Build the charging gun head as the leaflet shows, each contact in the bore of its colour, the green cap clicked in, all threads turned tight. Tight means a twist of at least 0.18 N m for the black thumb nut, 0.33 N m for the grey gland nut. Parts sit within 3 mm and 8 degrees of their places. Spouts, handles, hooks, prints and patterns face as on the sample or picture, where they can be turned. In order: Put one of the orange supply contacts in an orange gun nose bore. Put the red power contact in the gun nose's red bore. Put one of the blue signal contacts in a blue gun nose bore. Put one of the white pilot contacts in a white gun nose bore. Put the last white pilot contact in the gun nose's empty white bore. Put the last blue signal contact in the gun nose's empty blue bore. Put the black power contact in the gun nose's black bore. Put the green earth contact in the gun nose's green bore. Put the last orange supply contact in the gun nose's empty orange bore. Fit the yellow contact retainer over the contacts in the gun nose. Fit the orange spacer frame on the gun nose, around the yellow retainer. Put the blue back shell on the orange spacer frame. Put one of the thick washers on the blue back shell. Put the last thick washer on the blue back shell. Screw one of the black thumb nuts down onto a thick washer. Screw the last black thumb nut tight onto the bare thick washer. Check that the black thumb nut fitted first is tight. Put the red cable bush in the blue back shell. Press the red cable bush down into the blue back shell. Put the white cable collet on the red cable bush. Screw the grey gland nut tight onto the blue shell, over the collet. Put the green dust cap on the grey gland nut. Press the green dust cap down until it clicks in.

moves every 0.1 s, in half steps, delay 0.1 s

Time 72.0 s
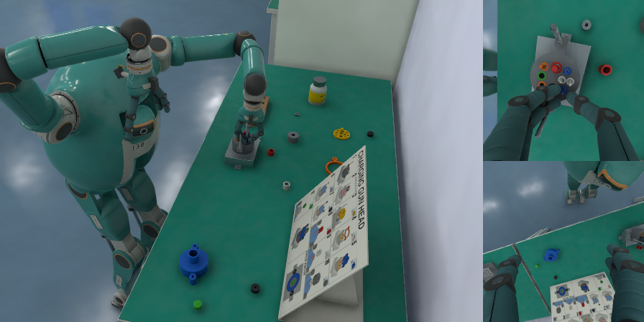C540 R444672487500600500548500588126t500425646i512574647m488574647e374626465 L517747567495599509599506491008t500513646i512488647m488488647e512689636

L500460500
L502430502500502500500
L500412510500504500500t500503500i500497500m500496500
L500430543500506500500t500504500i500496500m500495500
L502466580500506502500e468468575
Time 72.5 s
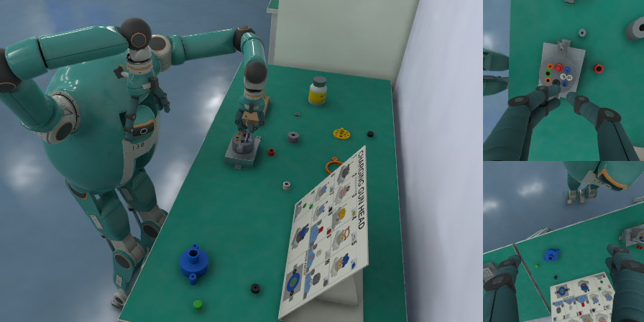C540 R444672487500600500548500588126t500425646i512574647m488574647e374626465 L517731569495600509599506489010t500514646i512487647m488487647e511681639

L504500602498506502500e454476593
L505516609498506502500e443478599
L503528608500508502500
L503530606500508500500
L503536606500506500500
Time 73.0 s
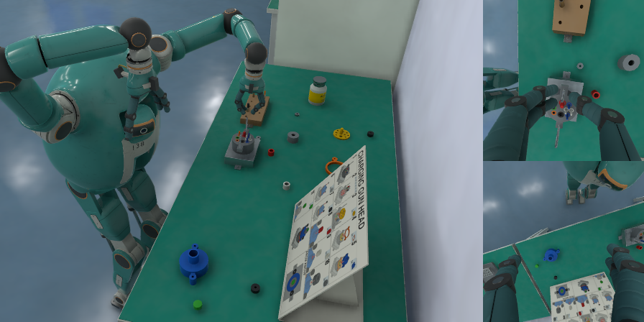C540 R444672488500600500548500588126t500425646i512574647m488574647e374626465 L517733597494600508598507483016t500517646i512484647m488483647e495675665

L503536606498506500500
L503540606498506500500
L504540602500506500500
L503538594500506502500
L503534582
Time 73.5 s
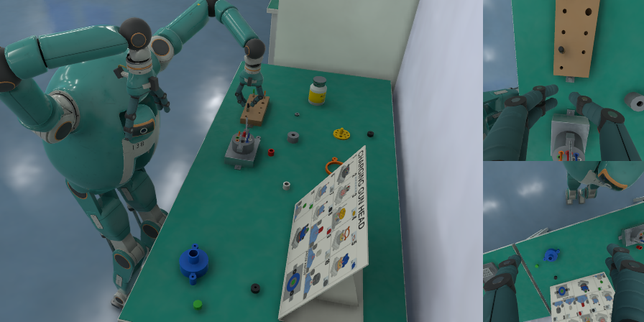C540 R444672488500600500548500588126t500425646i512574647m488574647e374626465 L518743625495600507597507477016t500517646i512484647m488483647e476664678

L503526562500504500500
L501518541
L500508520
hold
hold
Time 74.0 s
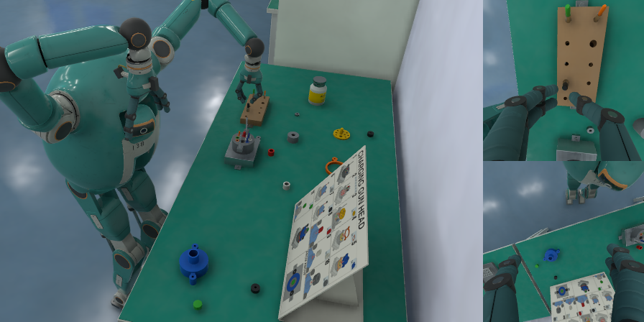C540 R444672487500600500548500588126t500425646i512574647m488574647e374626465 L519748637494600507596507474016t500517646i512484647m488483647e472661680

hold
hold
L500514500
L502526500
L502530500
L500524500
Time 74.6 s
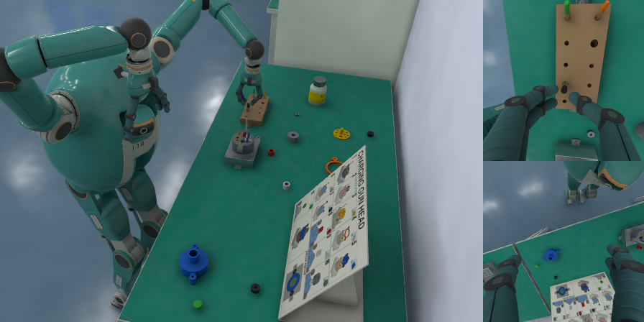C540 R444672487500600500548500588126t500425646i512574647m488574647e374626465 L519753637494600507596508474016t500517646i512484647m488483647e474663679

L500512500
hold
L500500500
Lt500494500i500506500m500506500
hold
Lt500494500
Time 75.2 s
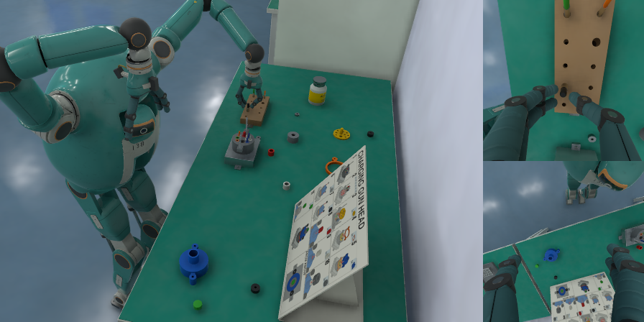C540 R444672487500600500548500588126t500425646i512574647m488574647e374626465 L519754637494600507596507474012t500515646i512486647m488485647e474663679

Lt500494499i500506499m500506499
Lt500498499i500502499m500506499
Lm500506500
Lm500505500
Lt500495498i500504498m500500499
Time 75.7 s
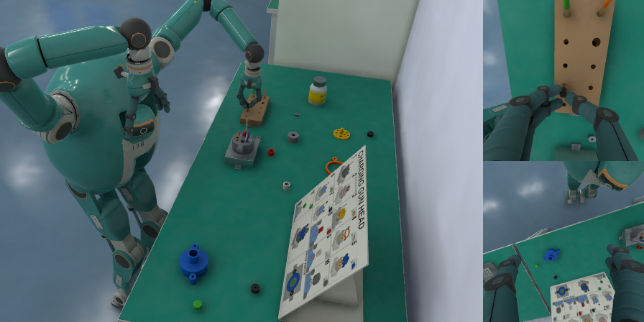C540 R444672487500600500548500588126t500425646i512574647m488574647e374626465 L519754637494600507596507474002t500511646i512489647m488494647e474663679

Lt500493498i500505499m500501499
Lt500494498m500500499
Li500506498
hold
hold
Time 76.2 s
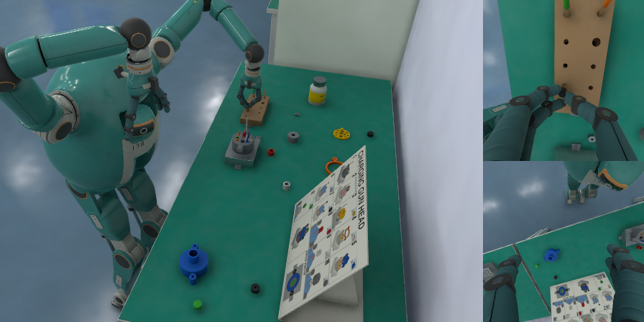C540 R444672487500600500548500588126t500425646i512574647m488574647e374626465 L519754637494600507596507474000t500509645i512489647m488495646e474663679

L500486500
L500468500
L500442498500502500500
L499422496500506500500
L498412479500510500500
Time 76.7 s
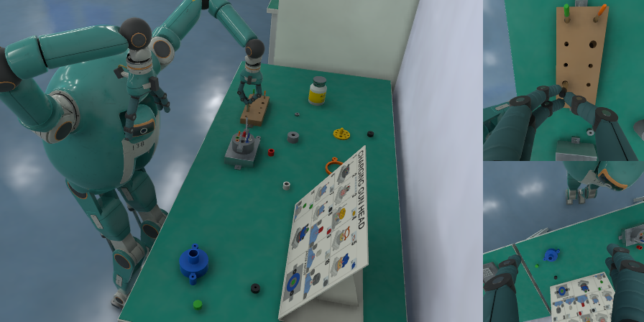C540 R444672487500600500548500588126t500425646i512574647m488574647e374626465 L519745637495600507596507473000t500509645i512489647m488495646e470659680

L496414457500512500500
L494428432500510500500
L491444413500510500500
L489458402500512500500
L488468398500512500500e581544456
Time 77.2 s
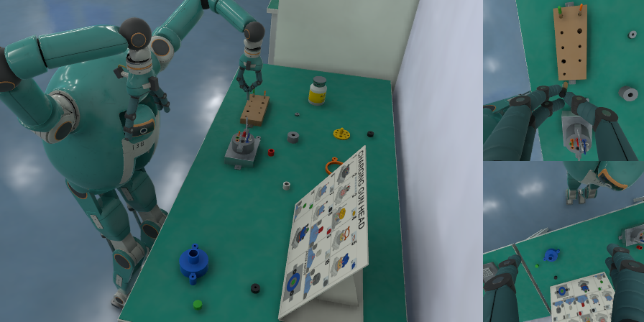C540 R444673487500600500548500588126t500425646i512574647m488574647e374626465 L517725618496600508593507463000t500509645i512489647m488495646e479665676

L488474396500512500500e583540446
L488478396500512500500
L488482396500510500500
L489486394500510502500
L487488394500512500500e567520402
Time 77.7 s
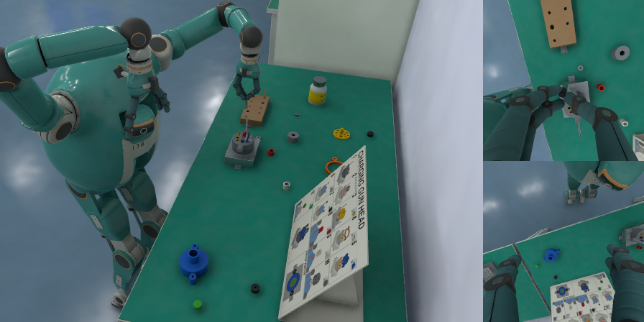C540 R444672487500600500548500588126t500425646i512574647m488574647e374626465 L514720593497600508589507454000t500509645i512489647m488495646e501675656

L488494396500512500500e552500404
L489516406500512500500e538500415
L491540425500510500500e529518432
L493564458498510500500e517532464
L498576487498508500500
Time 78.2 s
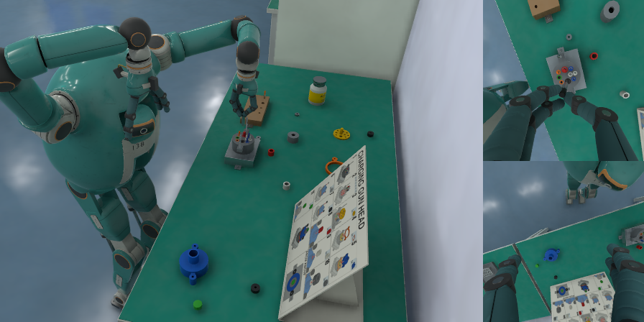C540 R444672487500600500548500588126t500425646i512574647m488574647e375626465 L511724568498600509583507445000t500509645i512489647m488495646e511679636

L500558500498504500500
L500538502
L500518500
L500506500
hold
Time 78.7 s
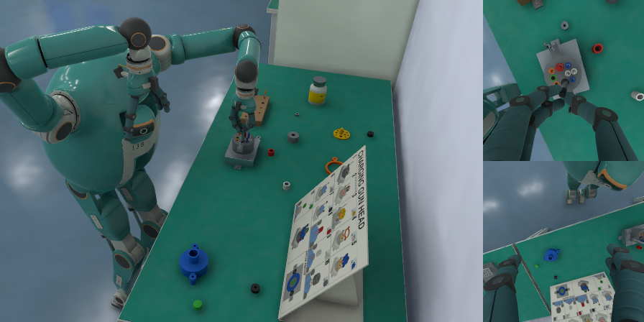C540 R444672487500600500548500588126t500425646i512574647m488574647e374626465 L511736568498600509582507443000t500509645i512489647m488495646e511683637

L500500500
hold
hold
L500500500502500498500
L498500500509500498500
L498502500509500498500t500497499i500507497
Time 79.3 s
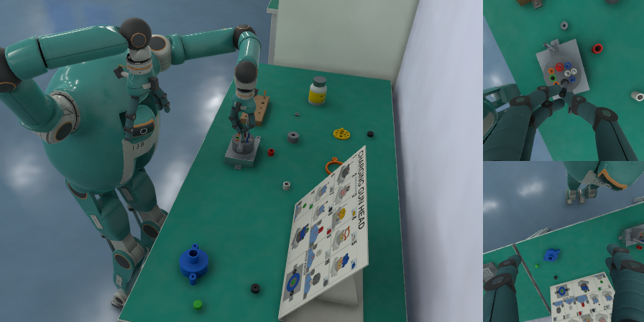C540 R444672488500600500548500588126t500425646i512574647m488574647e374626465 L511736568499599511582507443000t500509645i512489647m488495646e512683635

L500504498
L500504500
L500504500
L500504500
L500506500
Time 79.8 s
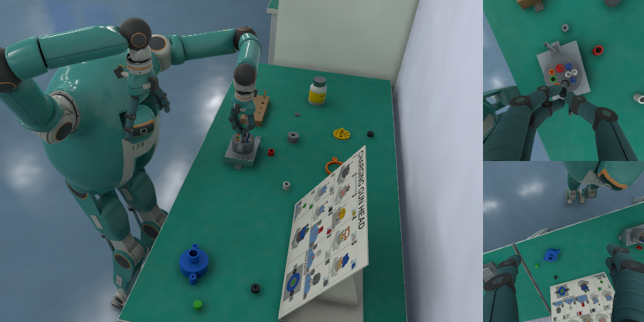C540 R444672488500600500548500588126t500425646i512574647m488574647e374626465 L511737568500599513582508443000t500509646i512489647m488495646e512684634

L500506500
L500508500
L500508500
L500510500
L500508500
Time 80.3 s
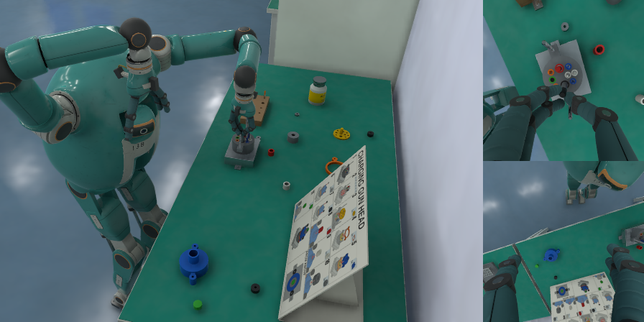C540 R444672487500600500548500588126t500425646i512574647m488574647e374626465 L511739568500599513582508443000t500509646i512489647m488495646e512685635

hold
hold
hold
L500508500
L500518500
L500524500
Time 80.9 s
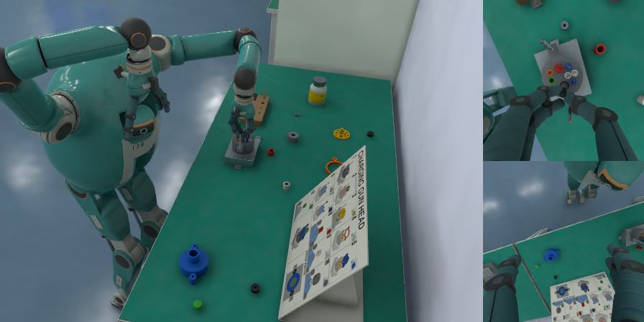C540 R444672487500600500548500588126t500425646i512574647m488574647e374626465 L511742568499599513582508443000t500509646i512489647m488495646e512686635

L500524500
L500522500
L500518500t500497499i500505498
L500510500t500499500i500502500
Lt500501500i500499500m500499500
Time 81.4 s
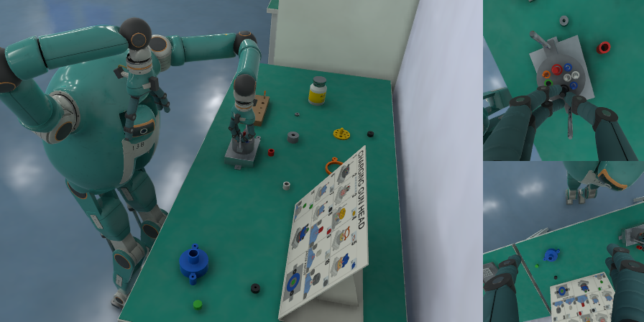C540 R444672487500600500548500588126t500425646i512574647m488574647e374626465 L511747568500599513582508443000t500510646i512489647m488495646e512689635

Lt500502500i500498500m500497500
Lt500504499i500497499m500496500
L500500500t500505499i500496499m500495500
Lt500504500m500494501
Li500499500m500495501
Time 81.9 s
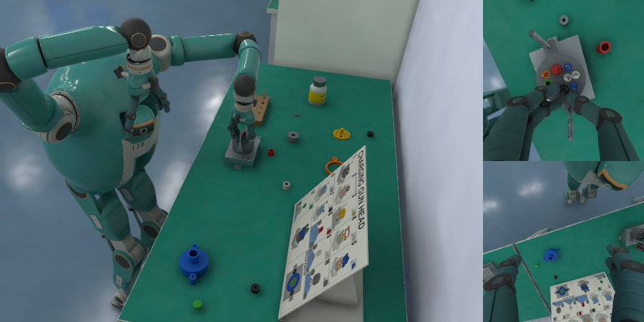C540 R444672487500600500548500588126t500425646i512574647m488574647e374626465 L511747568500599513582508443010t500515645i512485646m488490646e512689635

Lm500496501
hold
Li500501500
Lm500499500
hold
L500498500
L500484500
L500466500
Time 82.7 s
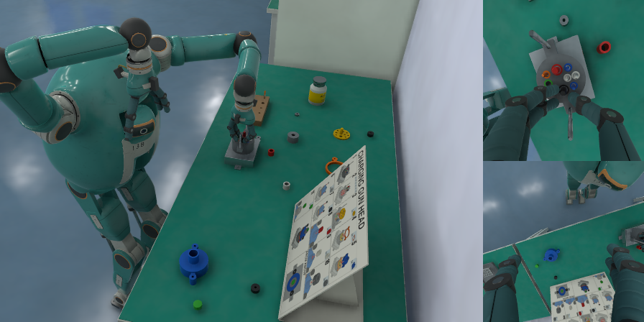C540 R444673487500600500548500588126t500425646i512574647m488574647e374626465 L511745568500599513582508443012t500516646i512486646m488486646e512688635

L500438500500494500500
L502420509500486502500m500499500
L507430538500480502500
L511456571500478500500e471462570
L515486594500478500500
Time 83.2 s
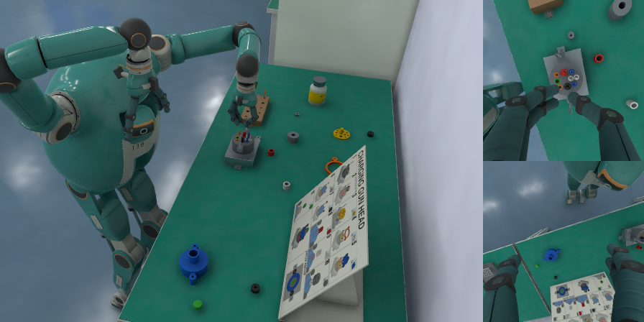C540 R444673487500600500548500588126t500425646i512574647m488574647e374626465 L512729576498599512589508454013t500516646i512486646m488485646e509679643

L516504603500478502500
L516514603500476502500
L518514603498476500500
L518516603498478500500
L516518603500478500500
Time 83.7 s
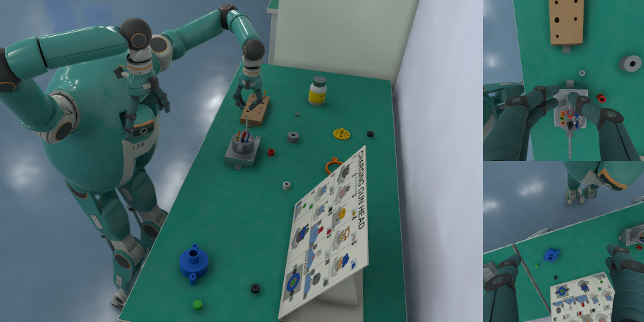C540 R444673487500600500548500588126t500425646i512574647m488574647e374626465 L517732604495599510596508474013t500516646i512486646m488485646e493673667

L516518601500478500500
L516520601498478500500
L516524601498476500500
L516524601500476500500
L516526601500478500500
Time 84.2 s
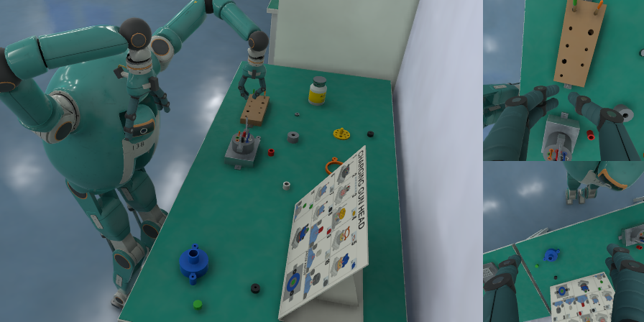C540 R444672487500600500548500588126t500425646i512574647m488574647e374626465 L521738631492599507600508495013t500516646i512486646m488485646e475663679

L518526601498478500500
L517528599498478498500
L517530599500478498500e476492510
L514528590500478500500
L513522576500482500500
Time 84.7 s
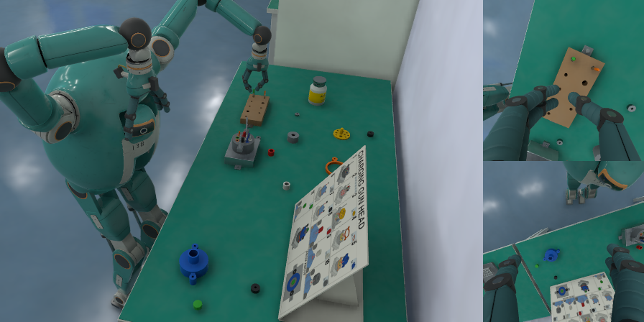C540 R444672488500600500548500588126t500425646i512574647m488574647e374625465 L525745657492600504598508516013t500516646i512486646m488485646e467659681

L508518554500488500500
L506512534500492498500
L503506517
hold
hold
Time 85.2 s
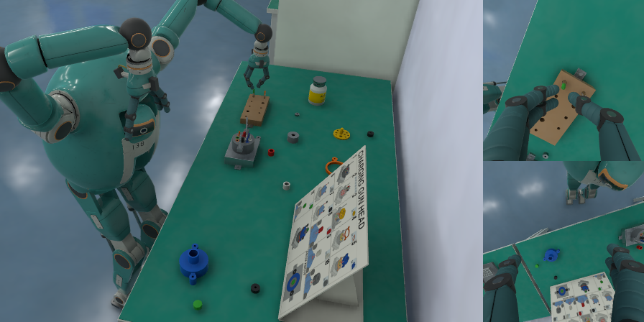C540 R444672487500600500548500588126t500425646i512574647m488574647e374625465 L527748666492600504597507522013t500516646i512486646m488485646e466659681

hold
hold
L498514500
L498528500
L498532500
L500524500
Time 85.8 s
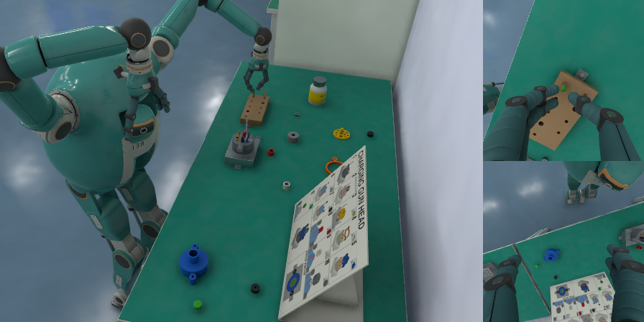C540 R444672487500600500548500588126t500425646i512574647m488574647e374625465 L526753666492600504597507522013t500516646i512486646m488485646e468660681

L500514502
hold
hold
Lt500495500i500504500m500504500
Li500505500m500505500
Lt500494500
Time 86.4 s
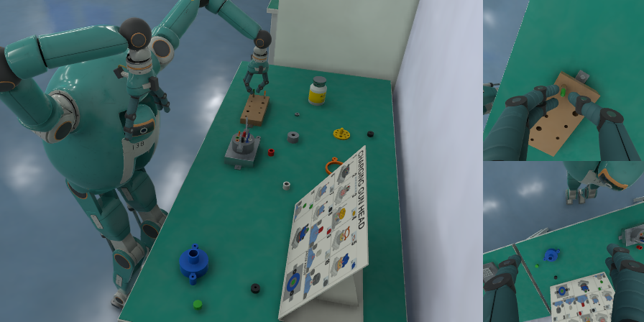C540 R444672487500600500548500588126t500425646i512574647m488574647e374625465 L526754666492600504597507522010t500514646i512487647m488486647e468660681

Lt500494500i500505500m500505500
Lt500495500i500505500m500505500
Lt500499500i500501500m500505500
Lt500498499i500502499m500501500
Lt500495498i500504498m500501499
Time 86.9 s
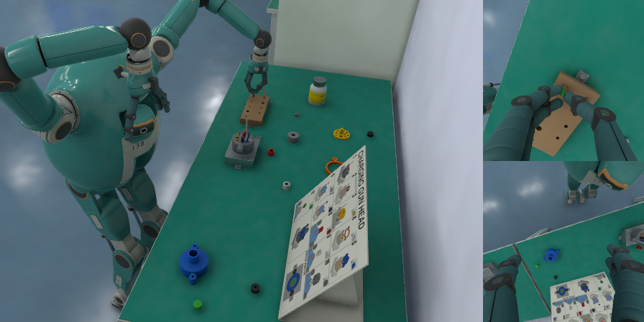C540 R444672487500600500548500588126t500425646i512574647m488574647e374625465 L526754666492600504597507522000t500509646i512490647m488493647e468660681

Lt500493497i500505498m500502499
Li500506498
Lm500502499
hold
hold
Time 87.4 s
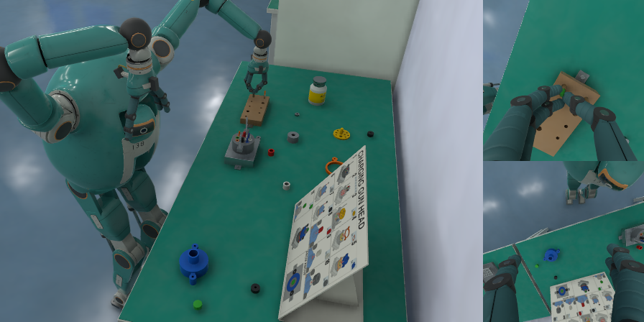C540 R444672487500600500548500588126t500425646i512574647m488574647e374625465 L526754666492600504597507522000t500507645i512490647m488495645e468660681

L500486498
L500468498
L500444500
L499424496
L495420471500498500500
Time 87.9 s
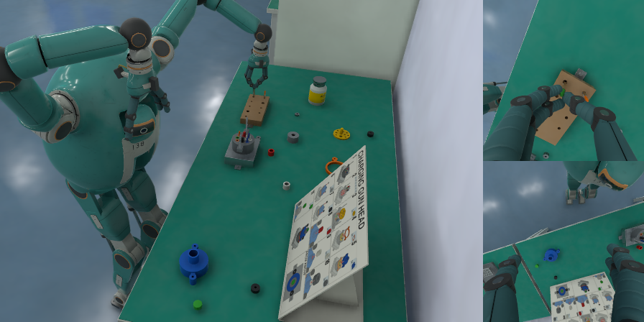C540 R444672487500600500548500588126t500425646i512574647m488574647e374625465 L526743666492600504597507522000t500507645i512490647m488495645e465657682

L490428443
L484446422
L480460407
L480470401
L482474399
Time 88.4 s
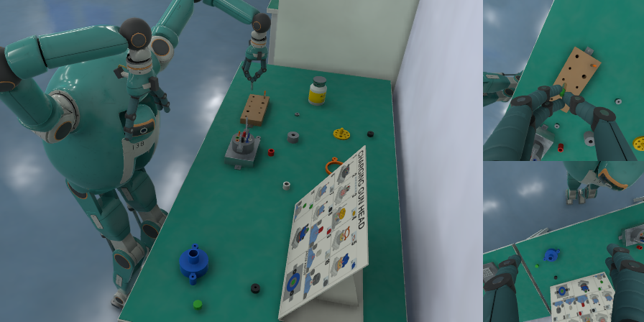C540 R444673487500600500548500588126t500425646i512574647m488574647e374625465 L522729644493600504597506523000t500507645i512490647m488495645e465656681

L482478399500498502500
L480478397
L480480399
L480482399
L480484399
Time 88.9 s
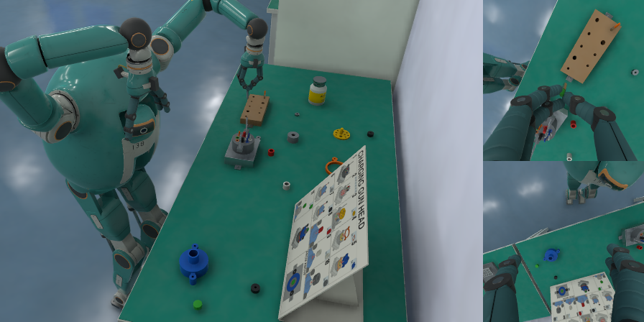C540 R444672487500600500548500588126t500425646i512574647m488574647e374625465 L516723614492600504597507524000t500507645i512490647m488495645e480665676

L480484397500498500500
L480486397e576532439
L480486397t500496499i500507497
L480486397
L480490399
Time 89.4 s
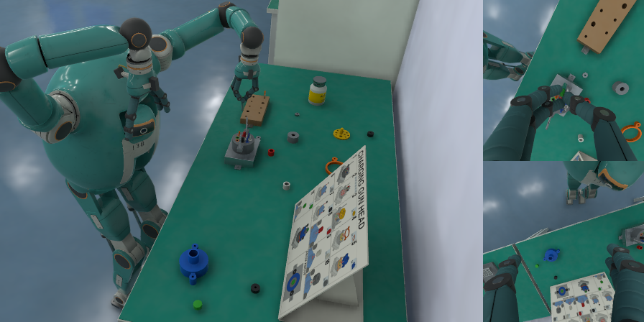C540 R444672487500600500548500588126t500425646i512574647m488574647e374626465 L511719586492600504597506525000t500507646i512490647m488495645e500674658

L482512409
L485538428500498500500
L491562460
L498570487
L500558500
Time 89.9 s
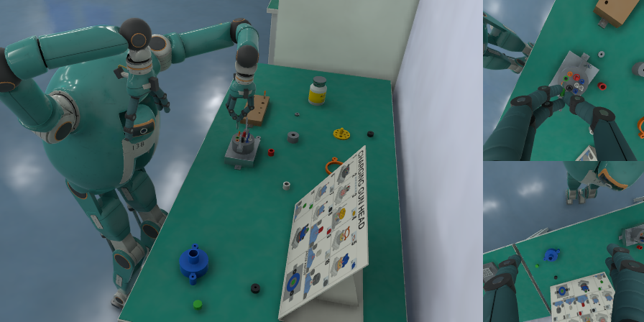C540 R444673487500600500548500588126t500425646i512574647m488574647e374626465 L508730573492600504596506526000t500507646i512491647m488495645e509682644

L500538502
L500518500
L500506500
hold
hold
hold
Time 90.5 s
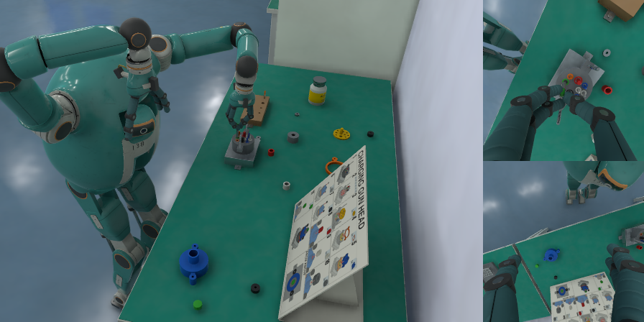C540 R444672487500600500548500588126t500425646i512574647m488574647e374626465 L508736573492600504596506526000t500507646i512491647m488495645e509684645

L500500500500500498500
L500502500503500496500
L500502502503500496500
L500504500
L500504500
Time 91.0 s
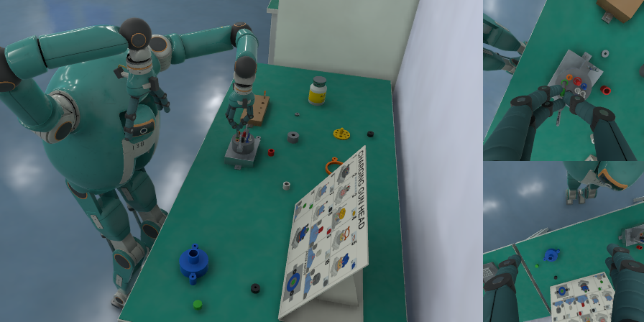C540 R444672487500600500548500588126t500425646i512574647m488574647e374626465 L508736574494600505597504526000t500507646i512491647m488495645e509684645

L500504500
L500504500
L500506500
L498506500
L498508500
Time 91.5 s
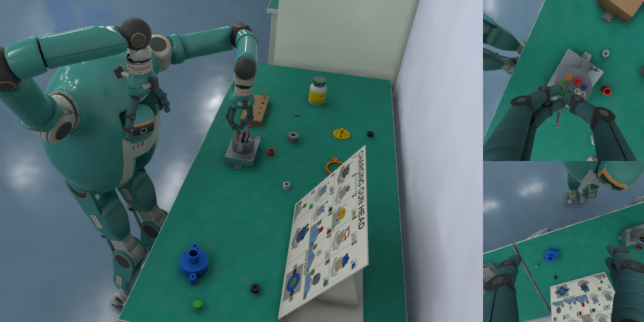C540 R444672487500600500548500588126t500425646i512574647m488574647e374626465 L508738574494600505597504526000t500507646i512491647m488495645e509685645

L500510500e500496500
L500510500
L500506500
hold
hold
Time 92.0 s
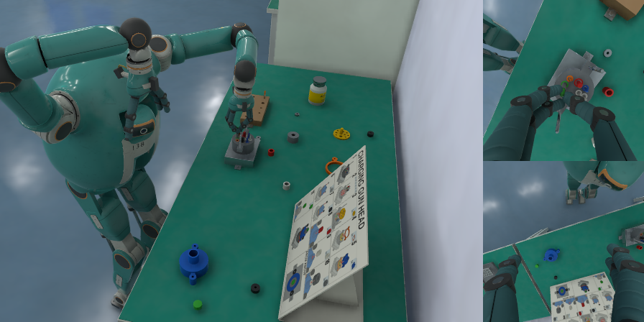C540 R444672487500600500548500588126t500425646i512574647m488574647e374626465 L508740574494600505597504526000t500507646i512491647m488495645e509685645

hold
L500510500
L500518500
L500524500
L500524500
L500522500
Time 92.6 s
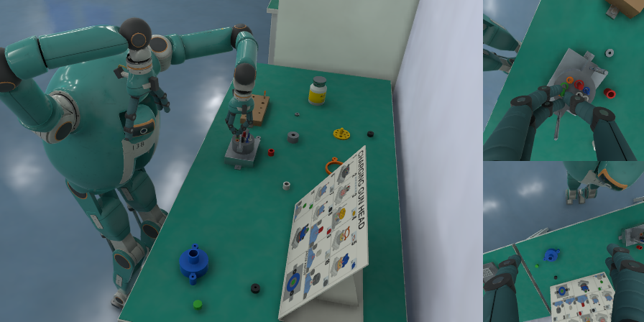C540 R444672487500600500548500588126t500425646i512574647m488574647e374626465 L508744574494600505597504526000t500507646i512491647m488495645e509687645

L500520500t500497498i500505498
Lt500499500i500502500
L500504498t500501500i500499500m500499500
Lt500502500i500498500m500497500
Lt500503499i500496499m500496500
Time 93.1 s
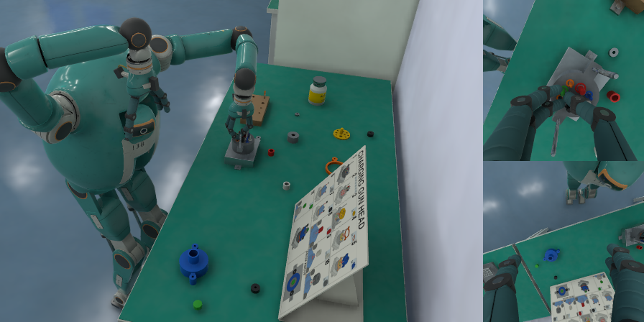C540 R444672487500600500548500588126t500425646i512574647m488574647e374626465 L508747574494600505597504526000t500508646i512490647m488495645e509688645

Lt500504499i500495499m500495500
Lt500505500i500496500m500495501
Lt500504500i500499500m500496501
Lt500502500i500501500m500497501
Li500502500m500498501
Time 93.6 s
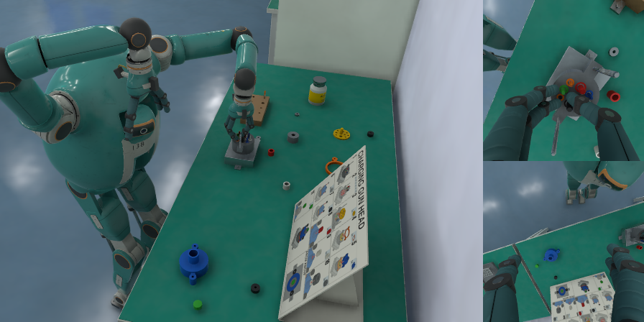C540 R444672487500600500548500588126t500425646i512574647m488574647e374626465 L508747573494600505597504526009t500514646i512486646m488488646e509688645

hold
hold
L500484500
L500466500500498500500
L500444500500488500500
L501432504500478500500t500501500i500499500m500498500
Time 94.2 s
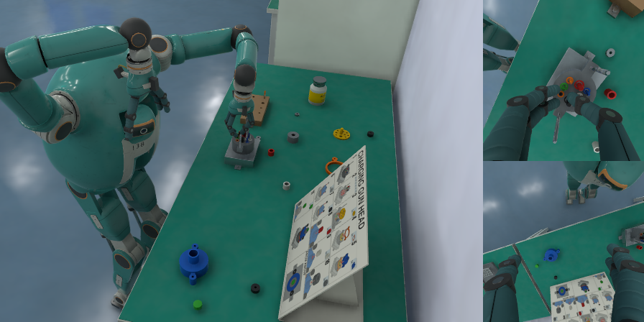C540 R444672487500600500548500588126t500425646i512574647m488574647e374626465 L508740573494600505596504529009t500514646i512487647m488488647e509685645

L507434518500470500500
L512446535500464500500
L517468554502462502500t500501500i500499500
L523490565500462502500
L526504572500462500500
